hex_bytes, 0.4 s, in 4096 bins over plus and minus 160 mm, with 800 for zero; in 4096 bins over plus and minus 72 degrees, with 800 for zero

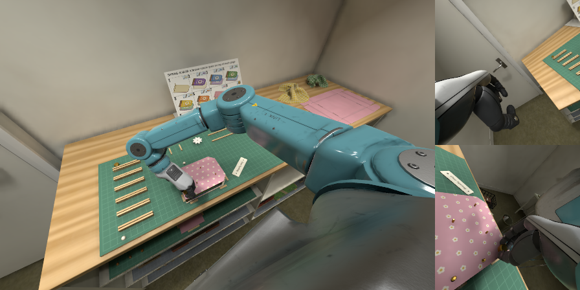R -112 512 254, 0 100 0, 85 0 -53, 12, tips 14 32 124, 24 58 126, 6 59 125. L -516 164 -87, 0 100 0, 60 0 -80, 13, tips 17 -27 107, 17 -67 108, 6 -44 74. Base. Head -37 47. Camera 571, 0 73 68, 100 0 0

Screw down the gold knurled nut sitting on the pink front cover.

8058008007FD7FFD17FFF7FD8187FD7FF7ED7FE7F57DE7F6800800800800800800DCD800800800800800800800800800800800800800800
